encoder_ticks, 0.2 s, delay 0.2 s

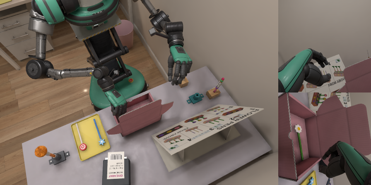R joints 46 38 -52 109 9 -71 14, 578 -162 123, 36 -45 -82, 85 52 9, 9, tips 15 30 125, 15 64 125, 6 43 74, -10 40 66, -22 39 60. L joints 45 20 -18 103 35 -54 22, 650 86 327, 48 -48 -73, -81 9 -58, 26, tips 15 -26 125, 24 -68 125, 6 -67 125, -10 -40 66, -21 -39 60. Torso joints 252. Camera 924 -205 950, -42 21 -88, 51 86 -4
2566,2486,1456,3283,2155,1235,2208,9,15,30,125,15,64,125,6,43,74,-10,40,66,-22,39,60,2556,2280,1840,3215,2444,1435,2302,26,15,-26,125,24,-68,125,6,-67,125,-10,-40,66,-21,-39,60,252

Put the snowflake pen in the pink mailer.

2581,2773,1418,3260,2671,1650,1712,9,15,30,124,15,64,125,6,43,74,-10,41,66,-22,39,60,2555,2280,1840,3214,2443,1436,2302,26,15,-27,124,24,-68,125,6,-66,125,-11,-40,66,-21,-39,59,253
